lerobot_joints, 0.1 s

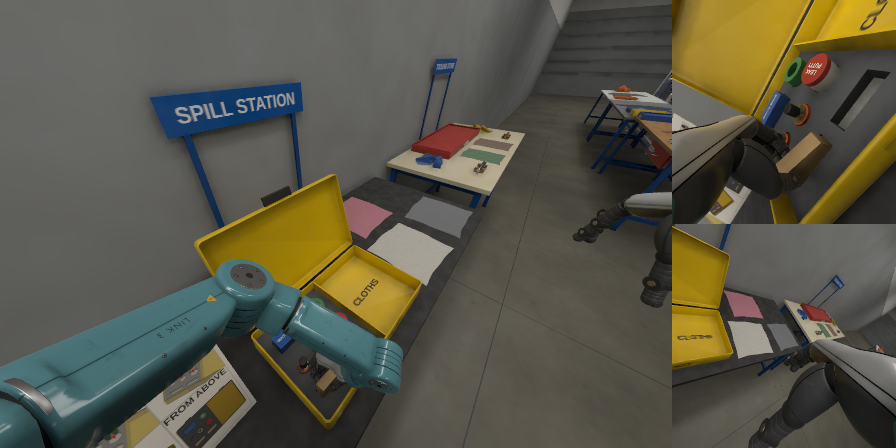R joints 65 71 -28 127 -104 99 -136, 400 -335 468, 0 0 -100, 100 0 0, 96, tips 15 -12 123, 21 106 124, 4 106 125. L joints 67 -1 -117 84 64 -104 151, 313 74 67, -25 16 -96, -52 -85 0, 19, tips 16 -30 124, 22 -63 125, 4 -63 125. Torso joints 450. Base. Camera 115 15 701, 79 14 -60, 17 -99 0
{"right_j1.pos": 64.8, "right_j2.pos": 70.9, "right_j3.pos": -27.7, "right_j4.pos": 126.6, "right_j5.pos": -104.5, "right_j6.pos": 99.4, "right_j7.pos": -136.0, "right_grip.pos": 100, "right_thumb_x.pos": 15.0, "right_thumb_y.pos": -12.0, "right_thumb_z.pos": 123.1, "right_index_x.pos": 21.2, "right_index_y.pos": 105.6, "right_index_z.pos": 124.3, "right_middle_x.pos": 4.0, "right_middle_y.pos": 106.3, "right_middle_z.pos": 125.3, "left_j1.pos": 67.5, "left_j2.pos": -1.5, "left_j3.pos": -117.0, "left_j4.pos": 84.1, "left_j5.pos": 63.5, "left_j6.pos": -104.1, "left_j7.pos": 150.6, "left_grip.pos": 19, "left_thumb_x.pos": 16.2, "left_thumb_y.pos": -29.5, "left_thumb_z.pos": 124.0, "left_index_x.pos": 21.7, "left_index_y.pos": -62.9, "left_index_z.pos": 125.2, "left_middle_x.pos": 3.8, "left_middle_y.pos": -63.3, "left_middle_z.pos": 125.3, "t1.pos": 450.0, "forward.pos": 0.0, "left.pos": 0.0, "turn_left.pos": 0.0}

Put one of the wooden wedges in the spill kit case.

{"right_j1.pos": 65.0, "right_j2.pos": 70.9, "right_j3.pos": -27.7, "right_j4.pos": 126.6, "right_j5.pos": -104.4, "right_j6.pos": 99.6, "right_j7.pos": -136.0, "right_grip.pos": 100, "right_thumb_x.pos": 15.0, "right_thumb_y.pos": -12.0, "right_thumb_z.pos": 123.1, "right_index_x.pos": 21.2, "right_index_y.pos": 105.6, "right_index_z.pos": 124.3, "right_middle_x.pos": 4.0, "right_middle_y.pos": 106.3, "right_middle_z.pos": 125.3, "left_j1.pos": 66.7, "left_j2.pos": -1.6, "left_j3.pos": -117.1, "left_j4.pos": 83.2, "left_j5.pos": 62.8, "left_j6.pos": -103.7, "left_j7.pos": 150.4, "left_grip.pos": 4, "left_thumb_x.pos": 17.0, "left_thumb_y.pos": -48.7, "left_thumb_z.pos": 118.4, "left_index_x.pos": 20.3, "left_index_y.pos": -50.3, "left_index_z.pos": 121.2, "left_middle_x.pos": 4.1, "left_middle_y.pos": -58.0, "left_middle_z.pos": 123.2, "t1.pos": 449.3, "forward.pos": 0.0, "left.pos": 0.0, "turn_left.pos": 0.0}
